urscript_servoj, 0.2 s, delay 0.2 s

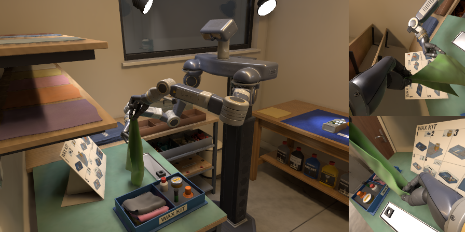R joints 42 30 -34 85 67 -84 10, 513 -146 976, -23 74 -63, 97 20 -12, 0, tips 16 38 125, 25 49 125, 5 48 126, -10 43 56, -22 41 51. L joints 32 94 -79 92 91 -45 -38, 557 -27 1171, 57 -14 -81, 1 99 -17, 0, tips 14 -38 125, 24 -49 125, 4 -47 126, -10 -43 56, -22 -42 51. Torso joints 635. Base. Camera 955 988 1576, -49 -80 -35, -85 53 -3
servoj([0.7376, 0.5291, -0.5959, 1.4903, 1.1624, -1.4603, 0.1754]) # right
rq_move(255) # right
set_thumb([0.016, 0.038, 0.125]) # right
set_index([0.025, 0.049, 0.125]) # right
set_middle([0.005, 0.048, 0.126]) # right
set_ring([-0.010, 0.043, 0.056]) # right
set_little([-0.022, 0.041, 0.051]) # right
servoj([0.5532, 1.6427, -1.3705, 1.6023, 1.5839, -0.7768, -0.6557]) # left
rq_move(255) # left
set_thumb([0.014, -0.038, 0.125]) # left
set_index([0.024, -0.049, 0.125]) # left
set_middle([0.004, -0.047, 0.126]) # left
set_ring([-0.010, -0.043, 0.056]) # left
set_little([-0.022, -0.042, 0.051]) # left
set_torso([0.635])
set_base([0.000, 0.000, 0.0000])

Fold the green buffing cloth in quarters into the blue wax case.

servoj([0.7742, 0.5645, -0.6012, 1.5859, 1.0990, -1.5275, 0.2314]) # right
rq_move(253) # right
set_thumb([0.017, 0.056, 0.119]) # right
set_index([0.022, 0.040, 0.122]) # right
set_middle([0.005, 0.039, 0.121]) # right
set_ring([-0.010, 0.043, 0.055]) # right
set_little([-0.021, 0.041, 0.051]) # right
servoj([0.5736, 1.7141, -1.4154, 1.6790, 1.4353, -0.7574, -0.2605]) # left
set_thumb([0.017, -0.056, 0.119]) # left
set_index([0.021, -0.041, 0.122]) # left
set_middle([0.005, -0.039, 0.122]) # left
set_ring([-0.011, -0.043, 0.056]) # left
set_little([-0.021, -0.041, 0.052]) # left
set_base([0.000, 0.000, 0.0002])
